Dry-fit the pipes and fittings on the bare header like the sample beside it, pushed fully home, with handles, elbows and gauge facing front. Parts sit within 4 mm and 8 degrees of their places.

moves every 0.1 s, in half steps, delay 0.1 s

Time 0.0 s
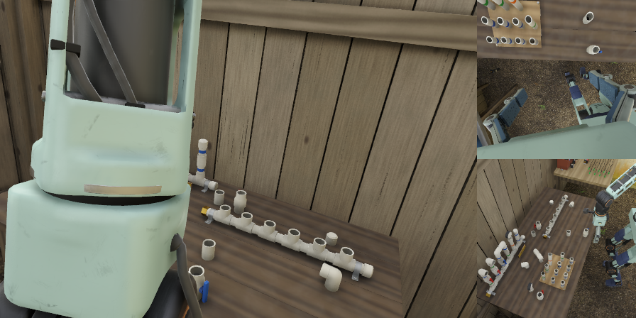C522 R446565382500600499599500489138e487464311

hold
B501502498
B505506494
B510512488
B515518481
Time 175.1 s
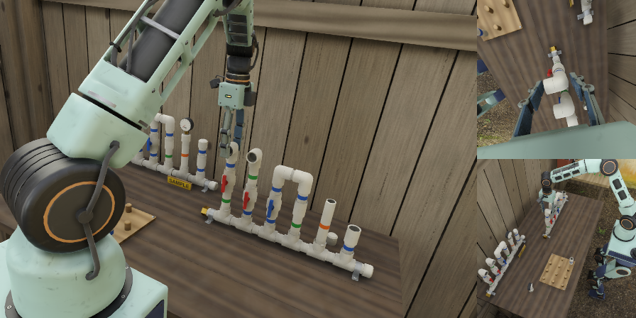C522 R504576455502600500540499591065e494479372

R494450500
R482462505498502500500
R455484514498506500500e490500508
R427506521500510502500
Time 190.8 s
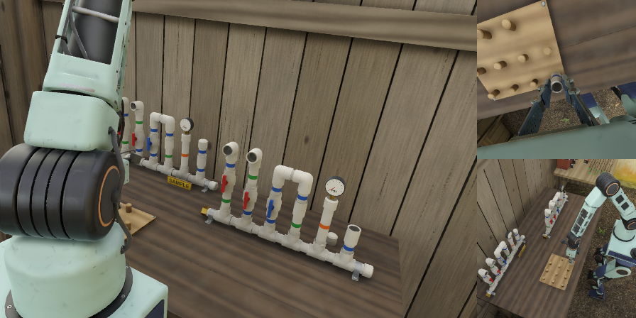C522 R431625415501600497591498459026e453478382

R500472500
R502450500
R510426500
R522408501500500500500
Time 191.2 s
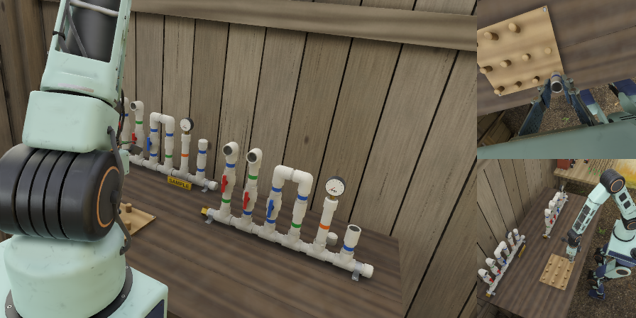C522 R431617416501600498591498459025e455474377

R542406500
R560416502
R576430503498502500500
R588438504
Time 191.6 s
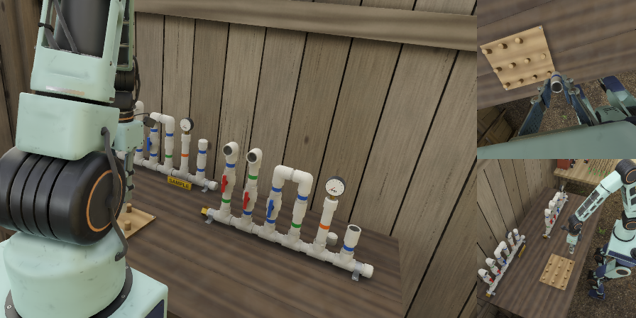C522 R442597416500600498591499459025e460465360

R592448504500502498500
R594456502500504498500
R598460502
R600460504
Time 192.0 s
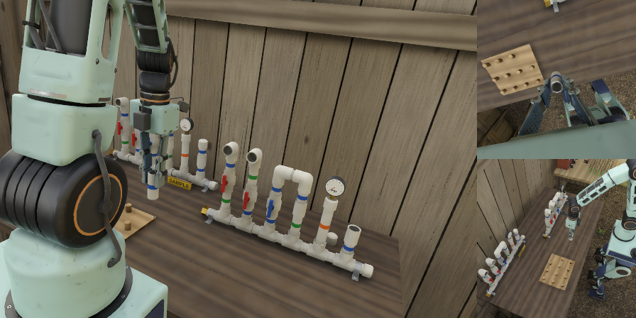C522 R462586416500600498590499457025e463462349

R598460504500502498500
R596462504500504498500
R598462502
R600460504500502498500
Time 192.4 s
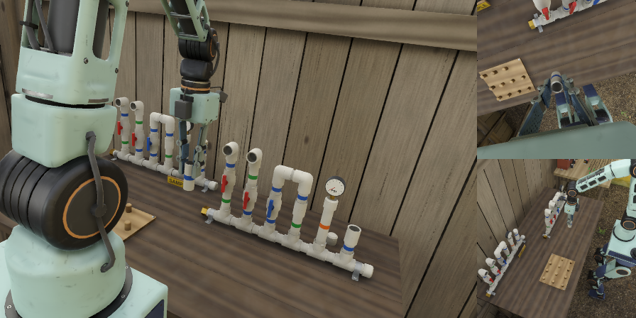C522 R484577417500600498590499456025e466461345

R600460504
R596462502498502498500
R596462502500504500500
R600460504
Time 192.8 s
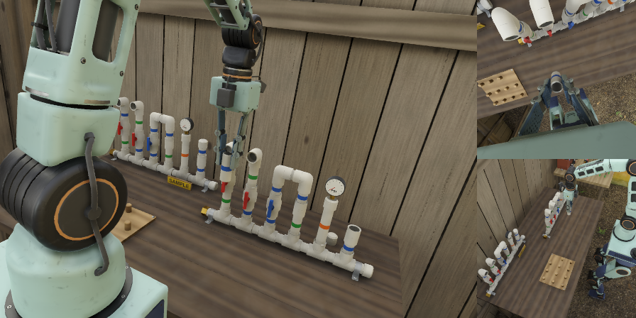C522 R506568418500600498589499454025e470462346

R598462504500502498500
R600462504500502498500
R598468504e547516520
R600470504500504498500
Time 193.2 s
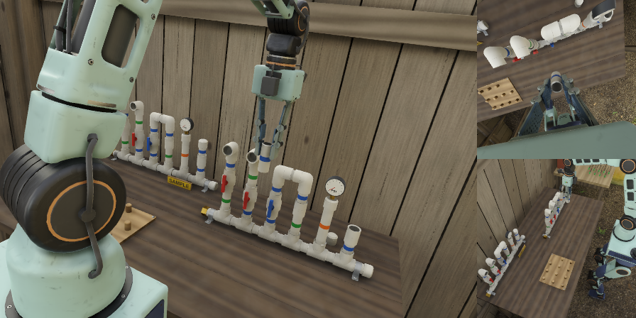C522 R528560418499600498588499453025e478464351

R604472504
R604476504500502500500
R602486504500502500500
R604492504
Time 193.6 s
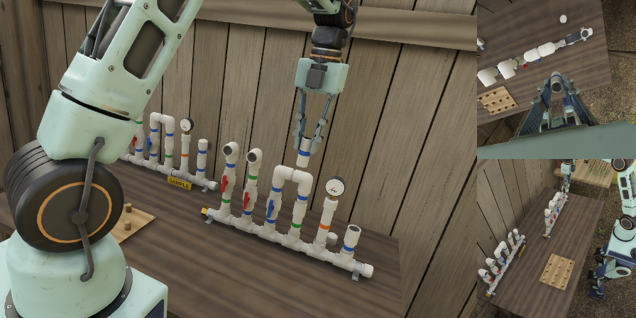C522 R551554419499600498587500451025e490470356

R606502504500502498500
R606516504
R600534504502504498500
R590550504
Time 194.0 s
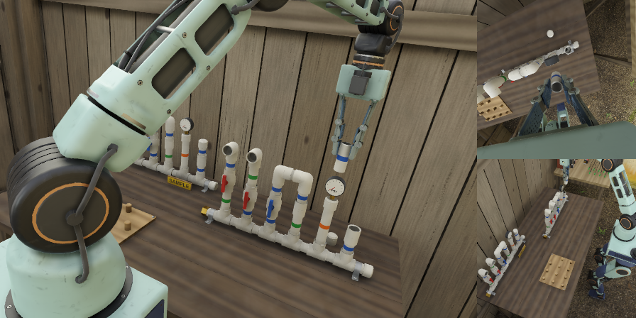C522 R574556420499600497586500450025e505482364

R572570503
R558586504500502498500
R540592502
R524594501
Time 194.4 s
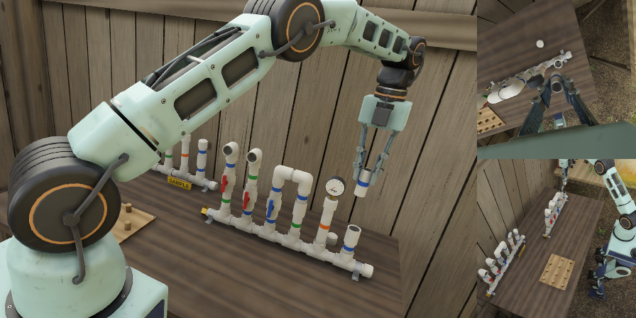C522 R589572420499600497585500448025e518496369

R510578502
R504556502
R502534500
R500518500
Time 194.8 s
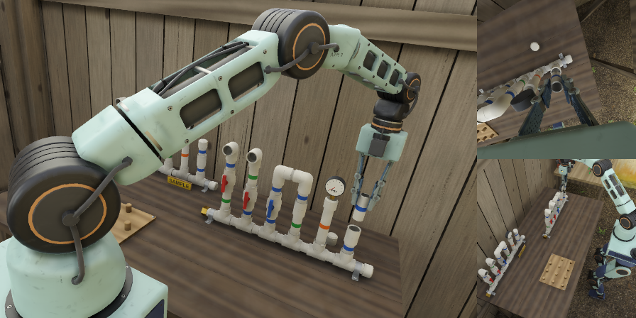C522 R591588420499600498585499448025e522502370

hold
hold
hold
hold
R500514502
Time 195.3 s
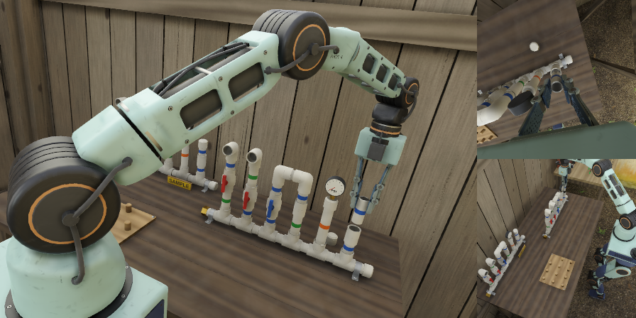C522 R591589420499600498585499448025e522502371

R500528502498500498500
R500532502
R500526502
R500526500
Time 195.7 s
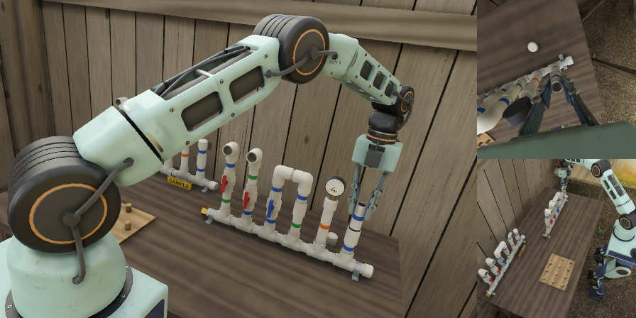C522 R591595421500600497585498448025e522504372

R500526500
R500522500
R500516500
hold
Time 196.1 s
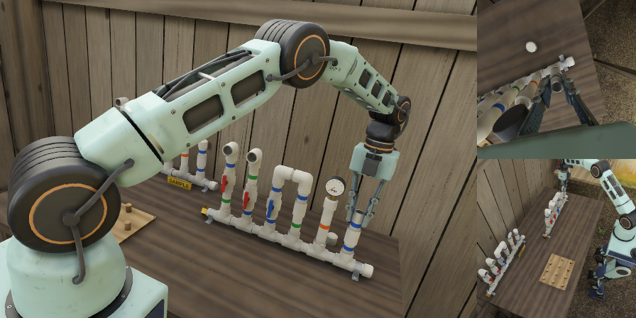C522 R591600421500600497585498448026e523505372

R500506500
hold
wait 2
R500504500500500500510
R500502500
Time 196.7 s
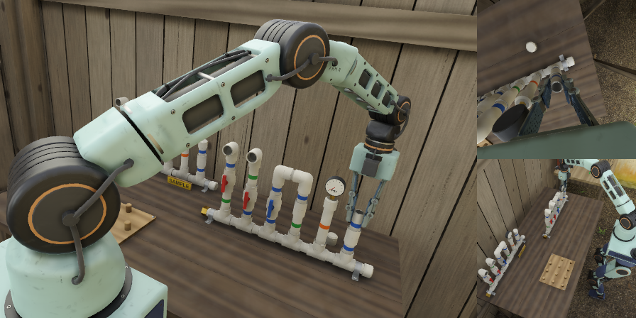C522 R591600421500600497585498448025e523505372

R500498500
R500494500
R500490500
R500474500
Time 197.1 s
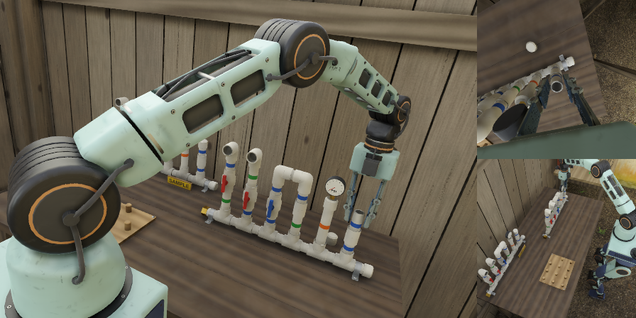C522 R591599420500600497585498448036e523505372

R500450500500502500500
R500426504502508500500
R500416510502516500500
R497434522502524498500
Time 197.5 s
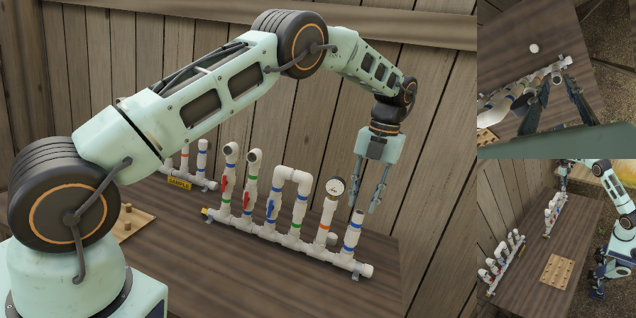C522 R591586421500600498583499444036e522502371

R497460536504530498512
R498492546504534498500
R498522550502536498515
R500540552502538496500
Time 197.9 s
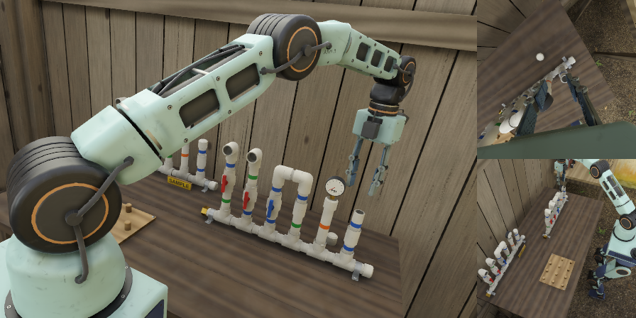C522 R591580429502600500568499426050e520503374

R500544546504536496500
R500548540504536496500
R500550538504534496500
R499552536504534496500
